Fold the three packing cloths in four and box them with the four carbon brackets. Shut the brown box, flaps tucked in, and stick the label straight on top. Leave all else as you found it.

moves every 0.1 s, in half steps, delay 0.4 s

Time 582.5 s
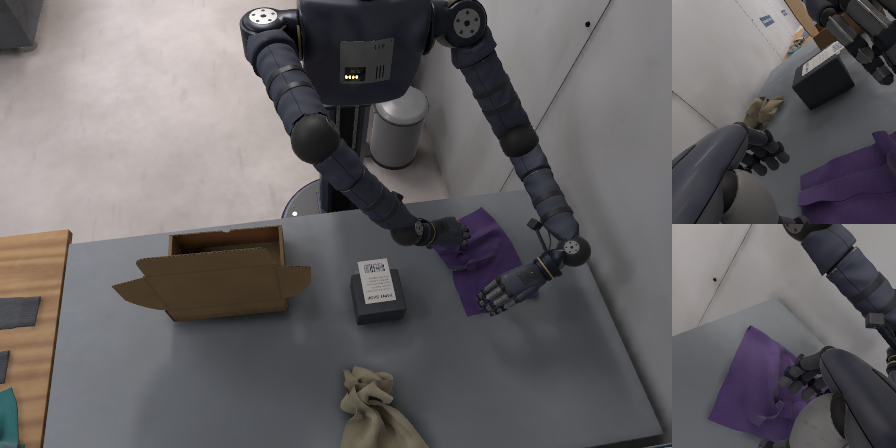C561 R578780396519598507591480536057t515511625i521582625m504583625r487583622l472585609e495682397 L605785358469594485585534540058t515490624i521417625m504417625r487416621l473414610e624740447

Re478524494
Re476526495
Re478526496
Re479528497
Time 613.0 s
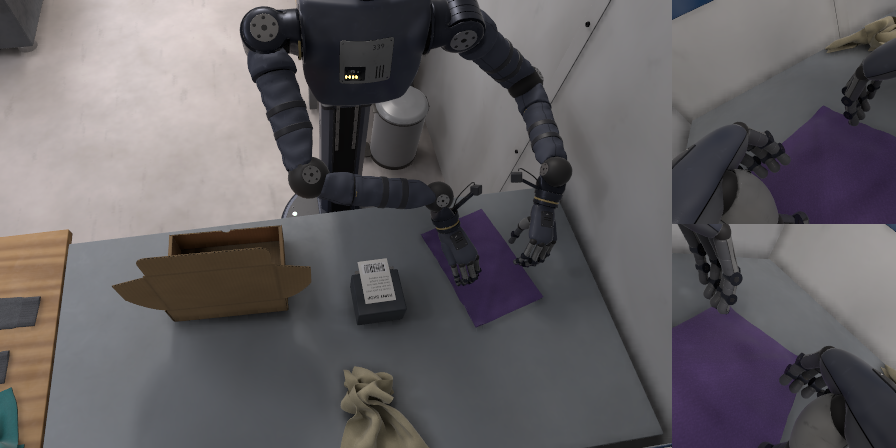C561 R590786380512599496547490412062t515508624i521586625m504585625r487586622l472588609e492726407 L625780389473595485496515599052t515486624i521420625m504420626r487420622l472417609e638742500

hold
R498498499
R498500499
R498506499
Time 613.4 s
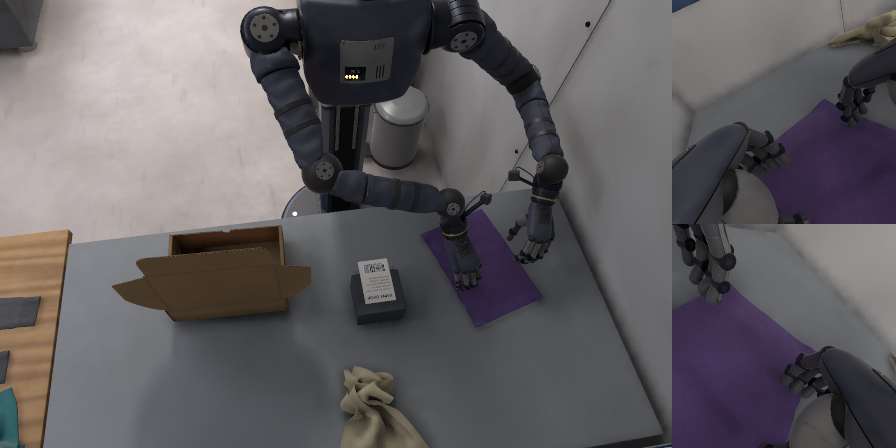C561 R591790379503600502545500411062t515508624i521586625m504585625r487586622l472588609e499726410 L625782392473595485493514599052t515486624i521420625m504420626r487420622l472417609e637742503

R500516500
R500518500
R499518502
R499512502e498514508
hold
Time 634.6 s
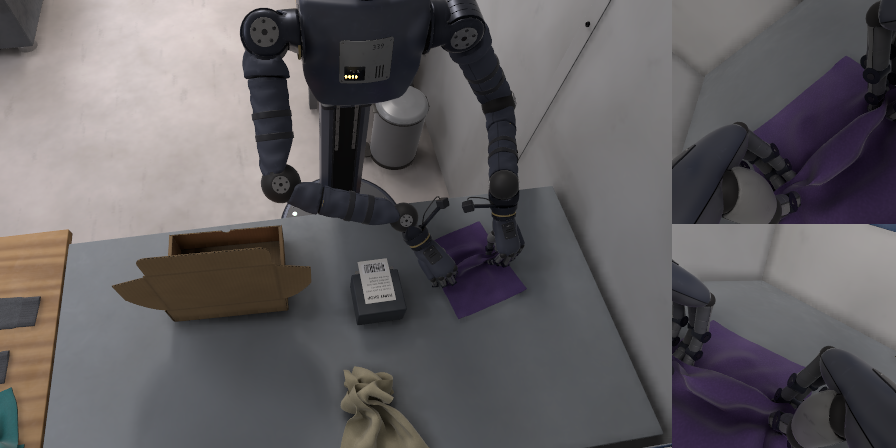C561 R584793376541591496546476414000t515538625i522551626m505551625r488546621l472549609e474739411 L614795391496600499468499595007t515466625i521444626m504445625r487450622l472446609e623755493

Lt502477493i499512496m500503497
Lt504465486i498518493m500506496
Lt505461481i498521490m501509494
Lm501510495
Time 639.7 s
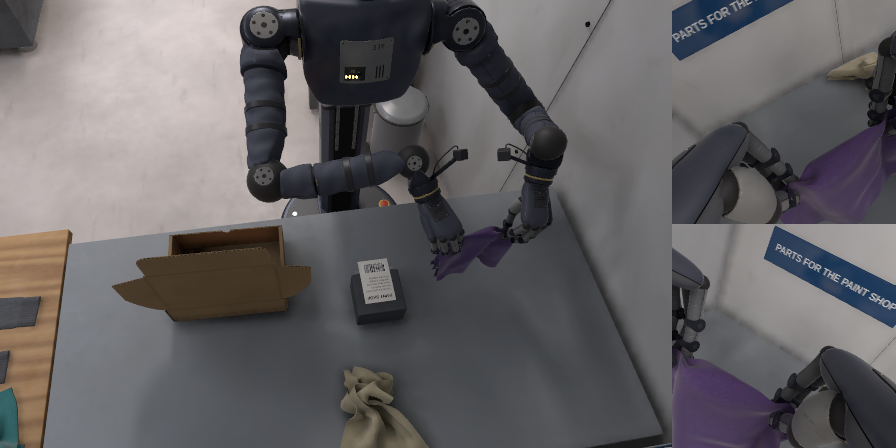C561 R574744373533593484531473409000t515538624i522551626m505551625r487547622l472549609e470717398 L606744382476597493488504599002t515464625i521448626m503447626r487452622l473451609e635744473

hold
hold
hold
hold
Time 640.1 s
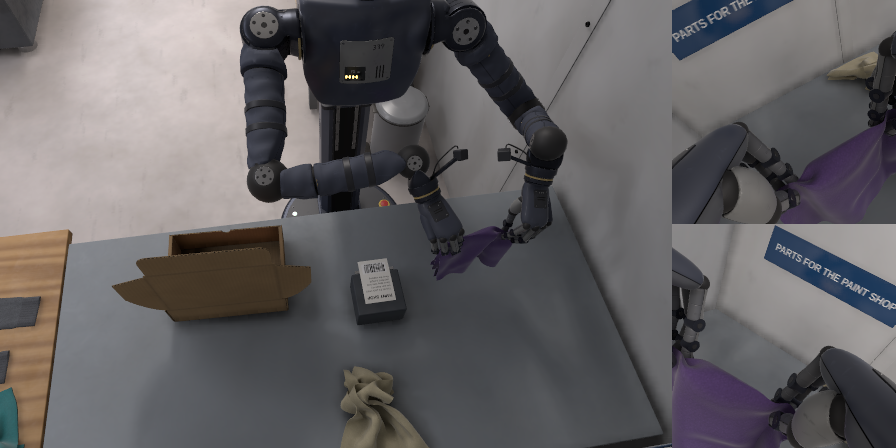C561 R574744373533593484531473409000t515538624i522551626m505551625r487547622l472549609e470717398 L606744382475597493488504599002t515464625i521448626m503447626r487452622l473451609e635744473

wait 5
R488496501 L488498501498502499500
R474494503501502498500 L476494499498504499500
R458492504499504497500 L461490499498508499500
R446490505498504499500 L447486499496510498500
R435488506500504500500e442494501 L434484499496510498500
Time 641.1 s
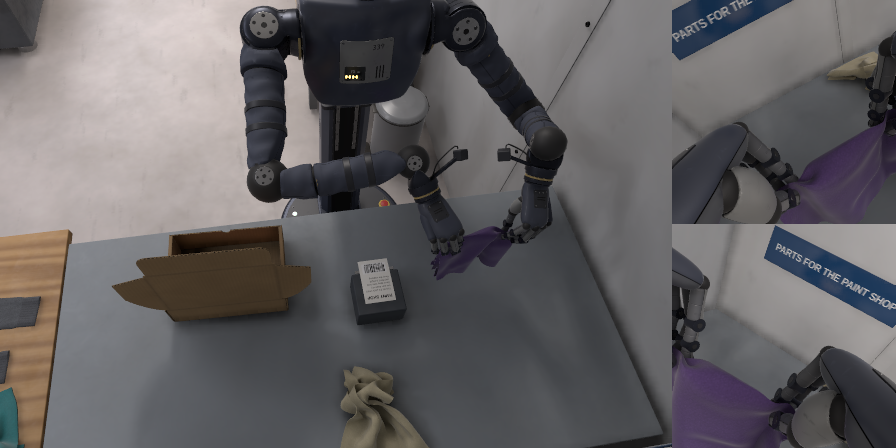C561 R574744373533593484531473409000t515538624i522551626m505551625r487547622l472549609e470717398 L606744382475597493488504599002t515464625i521448626m503447626r487452622l473451609e635744473

R426486506500506500500e435490501 L428484498496512498500
R424488505500506500500e430494506 L424484496496512498500
R422490504500506500500e429496512 L423486498496512498500
R421492506500506500500e429496517 L424490496496514498500
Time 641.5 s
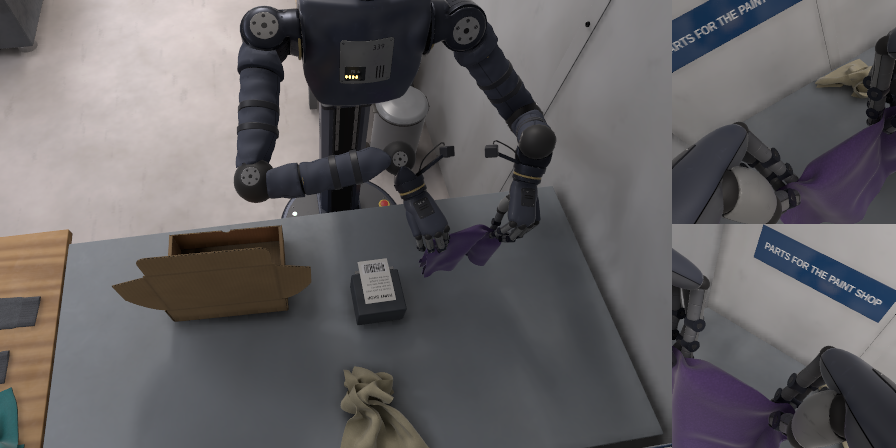C561 R564742374533593483529472408000t515538624i522551626m505551625r487547622l472549609e463718398 L597742382476597492494507600002t515464625i521448626m503447626r487452622l473451609e633744470

R421494506500508500500e429496519 L424494496496516498500
R424498505500508500500e430496521 L422496495496514498500
R425498503500508500500e430494526 L424496496496514498500
R429498503498508499500e435492528 L431498495496512498500
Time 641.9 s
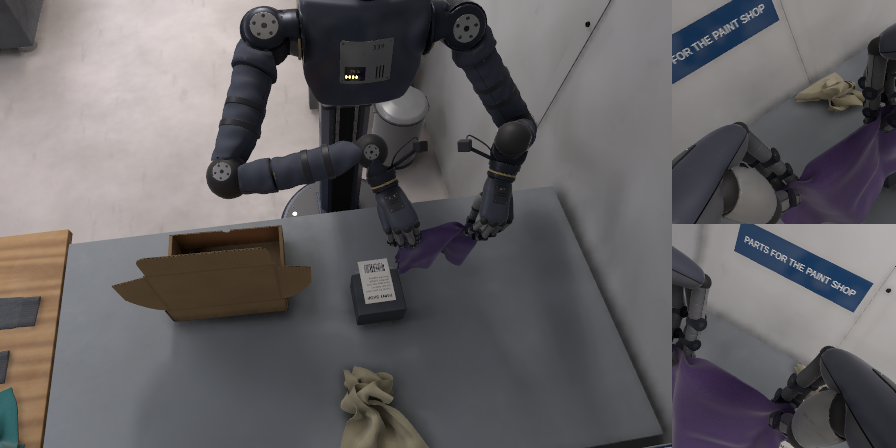C561 R548739375533592481524472407000t515538624i522551626m505551625r487547622l472549609e448717399 L581739381477597492502509600002t516464625i521447626m503447626r487452622l473451609e628746462

R438500503498506499500 L440498495496510498500
R455500505500504500500 L454498498496508498500
R470498503 L470498498498506499500
R486500502500502500500 L487500500
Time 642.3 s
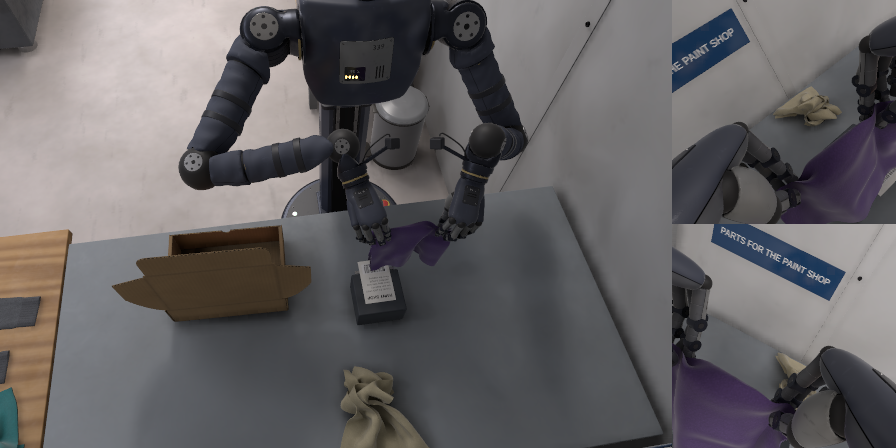C561 R532738376532592479519472406000t515538624i522551626m505551625r487547622l472549609e433716404 L565738380478597491513512598002t516464625i521447626m503448626r487452622l473451609e621747454

hold
L500500500
hold
L500500500
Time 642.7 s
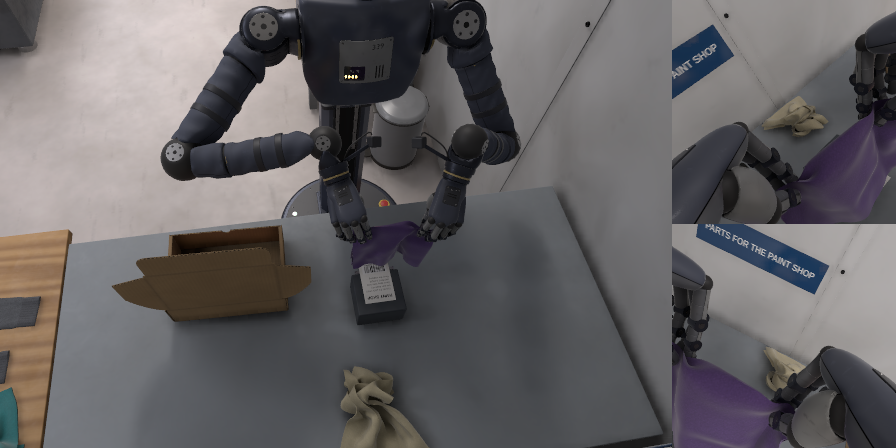C561 R523738377532592477516471406000t515538624i522551626m505551626r487547622l472549609e423714409 L556738379478597491518513597002t516464625i521447626m503448626r487452622l473451609e616747449

B500500499
B500500492
R500498500 B500500478
L498500499 B500500463
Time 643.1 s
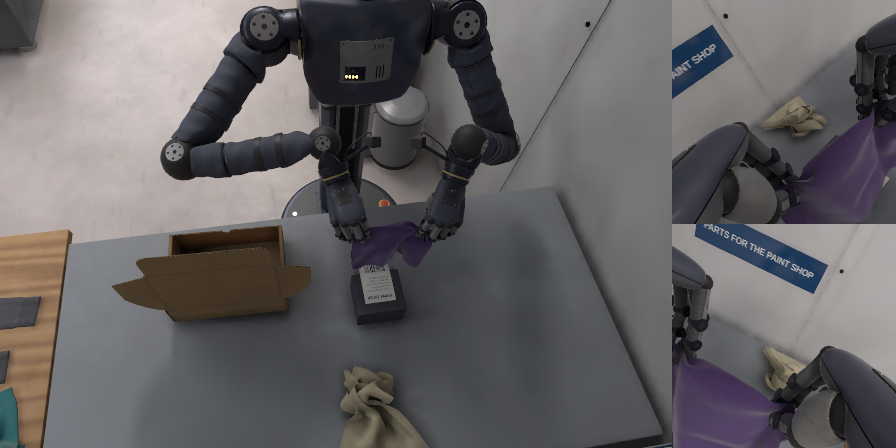C561 R523739377532592477516471406000t515538624i522551626m505551626r487547622l472549609e423714410 L556738379478597491518513597002t516464625i521447626m503448626r487452622l473451609e615748449

R494500499 B500500450
L494498499500502500500 B500500440
B500500431
B500500427
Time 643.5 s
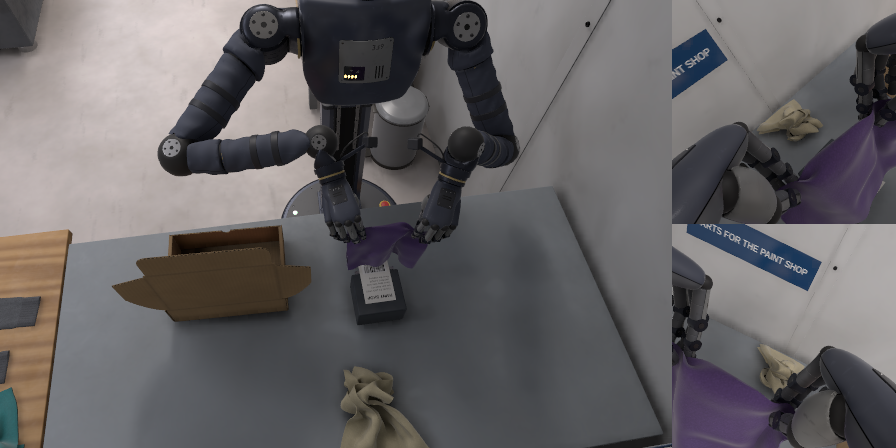C561 R518738377531592476512471405000t515538624i522551626m505551626r487547622l472549609e420714412 L551738378478597492522513597002t516464625i521447626m503448626r487452622l473451609e614748447

L499500502 B500500425
R499498502 B500500427
B500500431
B500500439
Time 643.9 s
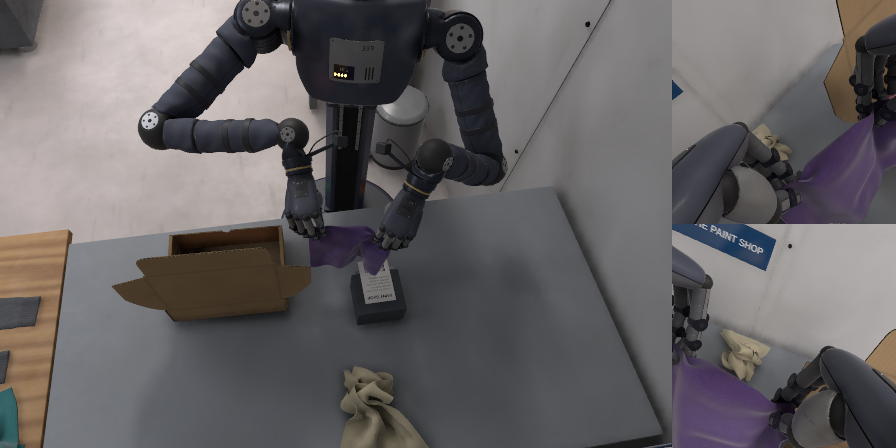C561 R495739379526592470494471404000t515538624i522551626m505551626r487547622l472549609e407714430 L527738374476597496540513591001t517464625i521447626m504448626r487452622l473451609e603748431

B500500449
R504500500 L504500500 B500500461
B500500475
B500500489
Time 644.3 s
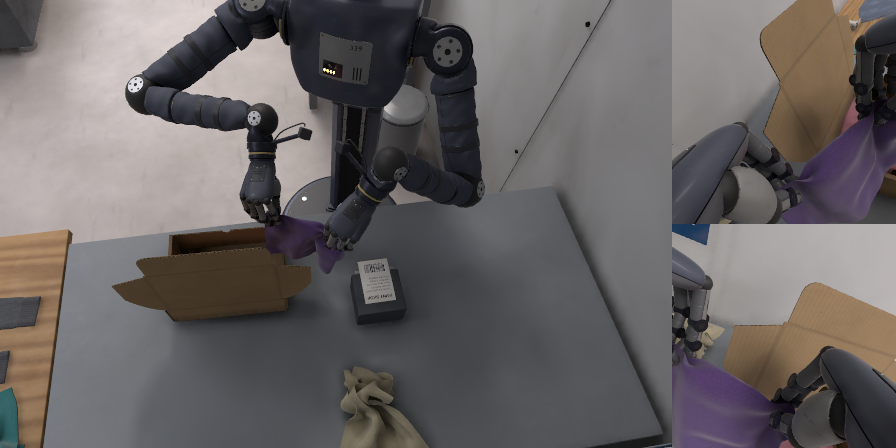C561 R470738387520592466474471408000t515539624i522551626m505551626r487547622l472549609e394714456 L501738375476597501558513580001t517464625i521447626m504448626r487452622l473451609e587748415

R504500497m500491495 L505500498
hold
hold
hold
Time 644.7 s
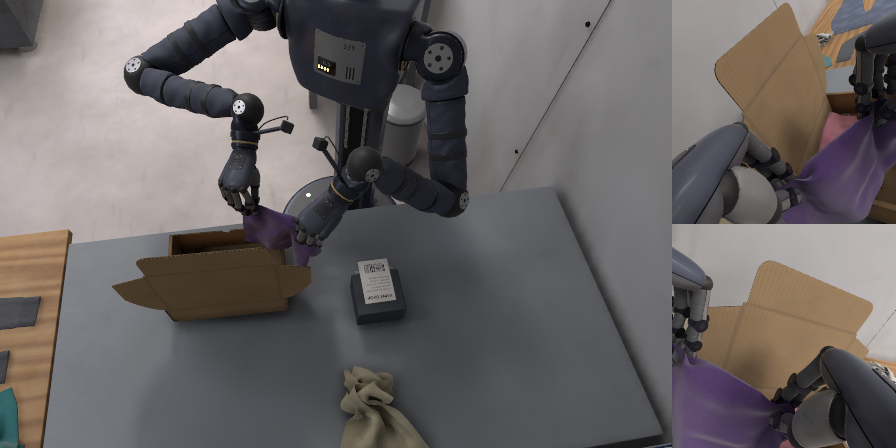C561 R459738393516592464465471411000t515539624i522551626m505551626r487547622l472549609e390714472 L489738378477597503566513574001t517464625i521447626m504448626r487453622l473451609e576748407

hold
hold
hold
R494500504500496500500 L495500506500498500500
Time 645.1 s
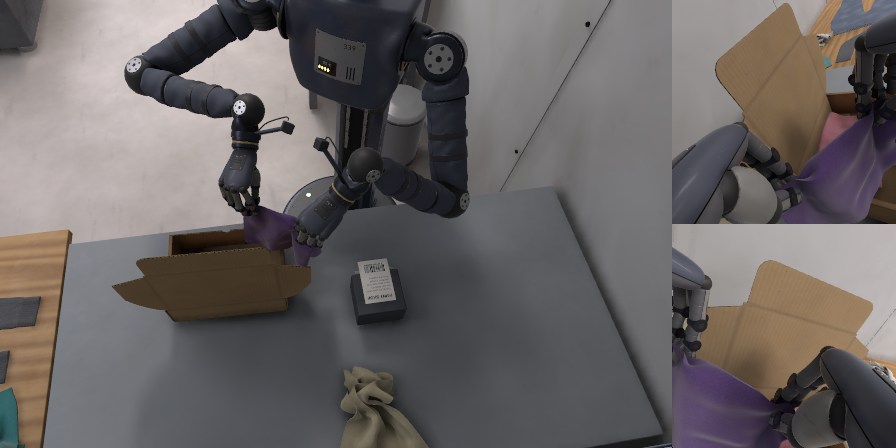C561 R459738392516592464465471411000t515539624i522551626m506552626r487547622l472549609e390714472 L489738378476597504566513574001t517464625i521447626m504448626r487453622l473451609e576748407

R483500507503492499500 L487500514501494503500
R470500512504488500500 L475498523502490505500
R459498516505484498500 L466498533502486505500
R451498518505480498500 L459500538502484505500
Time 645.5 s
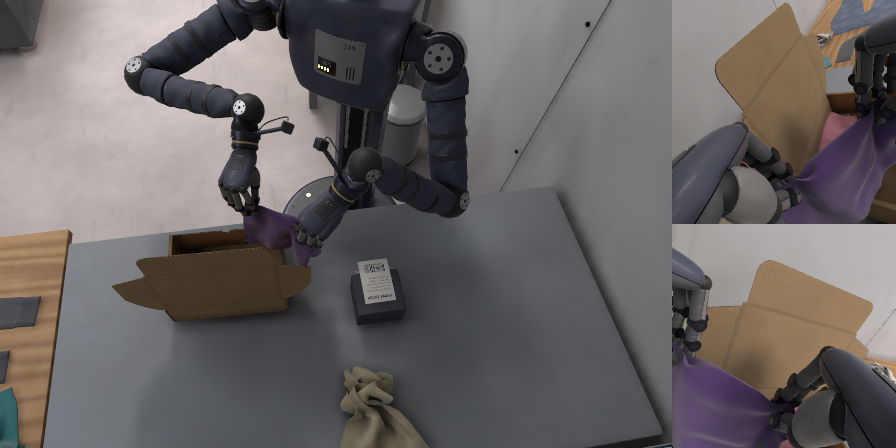C561 R459738392516592464465471411000t515539624i522551626m506552626r487547622l472549609e390714472 L489738378476597504566513574001t517464625i521447626m504448626r487453622l473451609e576748407

R448498519505478498500 L457500543502482505500
R447500521505478498500m499491495 L456500545501482507500
R446500520508478497500 L454498544503480508500
R447500521508476497500 L456500545503480508500e456500503
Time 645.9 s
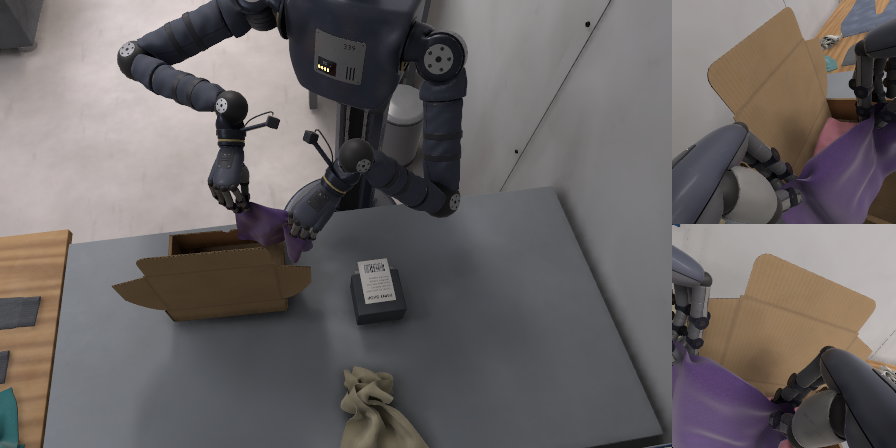C561 R453738395520593469474474407000t515539624i522551626m506552626r487547622l472549609e386711480 L483738383473596503559515579001t517464625i521447626m504448626r487453622l473451609e571750408

R449500522508476497500 L456502545503482508500e468486484
R451500523507478499500 L458502544501484507500e471478477
R453500524507480499500 L457504546501484507500t503464482e467480482
R454502526507480499500 L459504547500484509500e458490499
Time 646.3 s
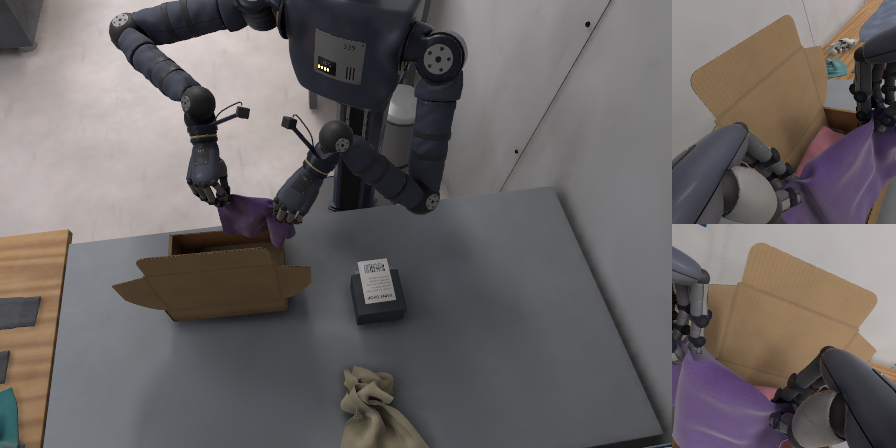C561 R443739399525594476488478403000t515539624i522551626m504551625r487547622l472549609e380703495 L475738391468595500548516586001t517464625i521447626m504448626r487453622l473451609e560753412

R455504529509480500500 L458504549500486509500e451504518
R456504527509480500500 L460504550500486509500e448510528
R458504526509480500500 L460506550500486509500
R464504524507482499500 L466506543500486509500
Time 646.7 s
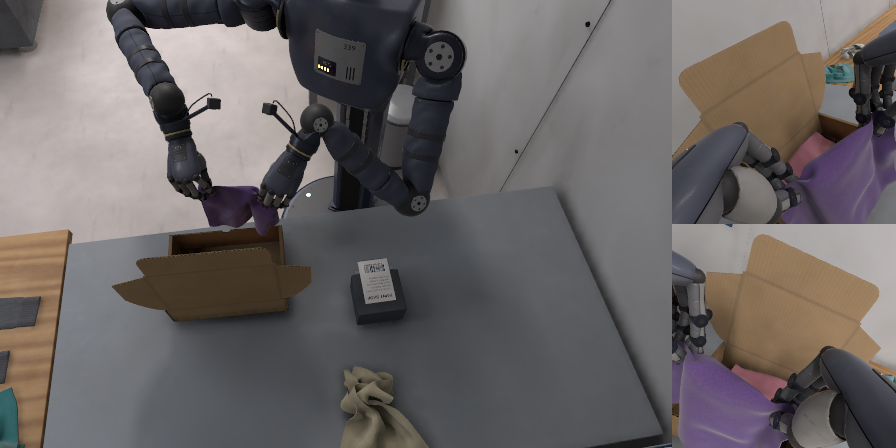C561 R431739405529595487505484401000t515539624i521551626m504551625r487547622l472549609e379697506 L464739402462593496534518592001t517463625i521447626m504448626r487453622l473451609e553749409

R470504521507484499500 L469504536501488507500e462496515
R476502517504488500500 L477502529499492506500e471488499
R484500510504490500500 L484500519500496504500e480488495
R493500505 L493500510501498503500e490494497
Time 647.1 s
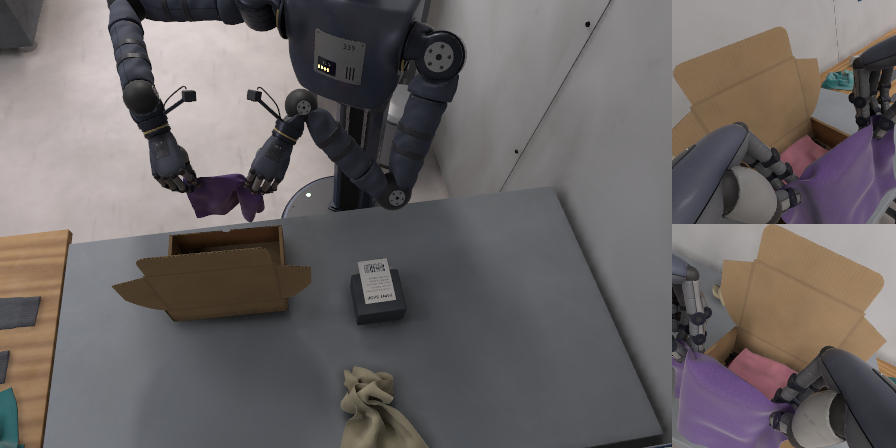C561 R423740411531595495518489402000t515539624i521551626m504551625r487547622l472549609e379695512 L456740411458590492524520595001t517463625i521447626m504448626r487452622l473451609e542751414

hold
R500500500
hold
L500500500
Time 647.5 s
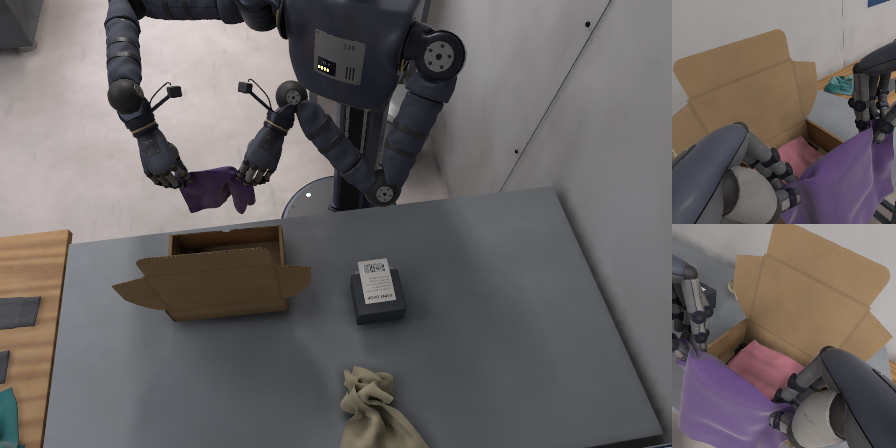C561 R417740415531595502528493404000t515539624i521551626m504551625r487547622l472549609e379694514 L450740417454588489517521596001t516463625i521447626m503448626r487452622l473451609e536750416

hold
hold
hold
hold
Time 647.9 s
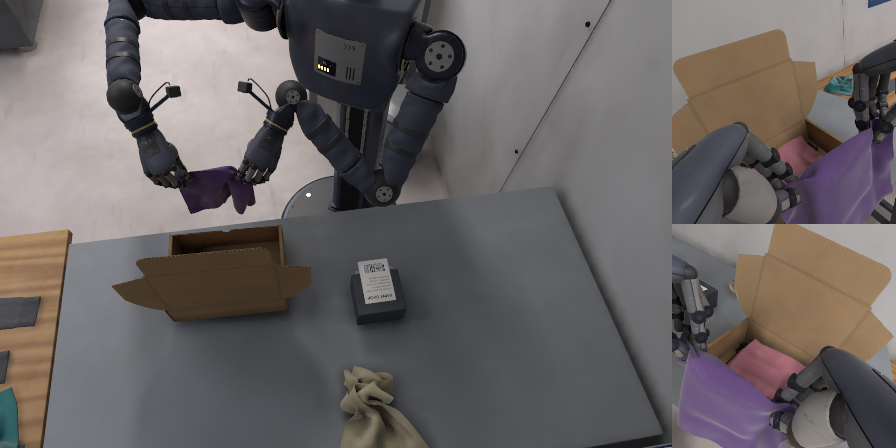C561 R417740415531595503528494404000t515539624i521551626m504551625r487547622l472549609e379694514 L450740418454588489517521596001t516463625i521447626m503448626r487452622l473451609e536749416

hold
hold
hold
hold
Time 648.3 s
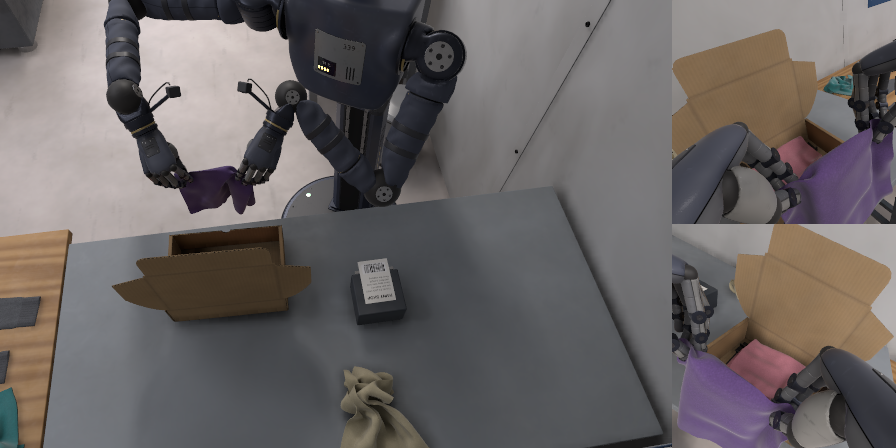C561 R417740415531595503528494404000t515539624i521551626m504551625r487547622l472549609e379694514 L450740417454588489517521596001t516463625i521447626m503448626r487452622l473451609e536749416

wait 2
R500508500 L500508500e504496495
R500518500504502502500 L499518502500498500500e508496493
R499530502506502501500 L499530502e512502497
R499538502506502501500 L500538504
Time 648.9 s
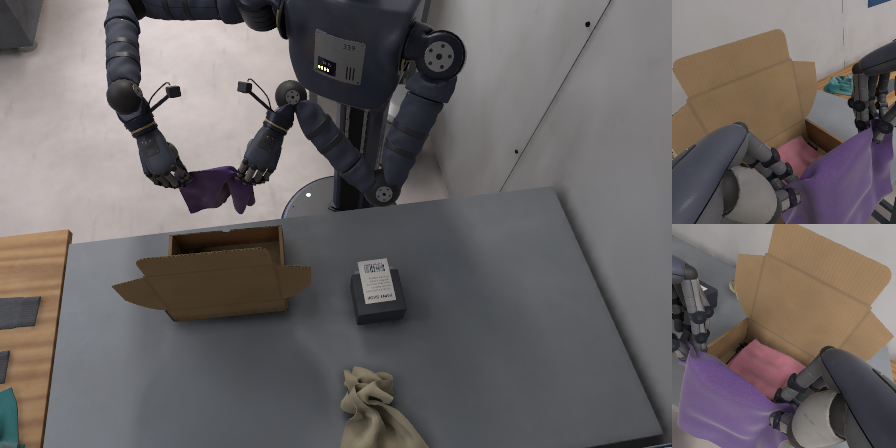C561 R417740415531595503528494404000t515539624i521551626m504551625r487547622l472549609e379694514 L450740418454588489517521596001t516463625i521447626m503448626r487452622l473451609e536749416

R499548502508502502500 L500548504
R497554501510502503500 L498554504
R499556497511502501500 L498556499500498500500
R500554491510502503500e500512473 L499554493e520510505
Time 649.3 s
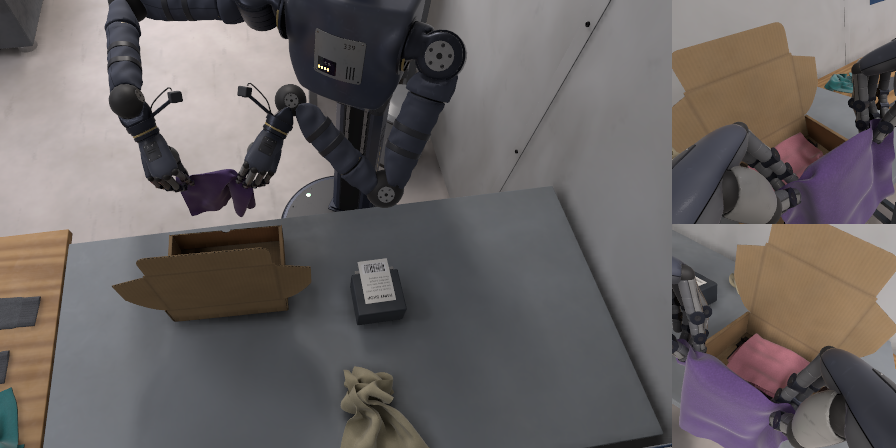C561 R417744415531595505527496404000t515539624i521551626m504551625r487547622l472549609e379695513 L450744418454588489516521597001t516463625i521447626m503448626r487452622l473451609e537749415

R502544477501504503500e501510471 L502542479495494496500e511502496
R506530461490504502500 L504530464490490488500e500494491
R508520453486504502500 L507518454489488486500
R508512448486504502500 L507510450488490488500
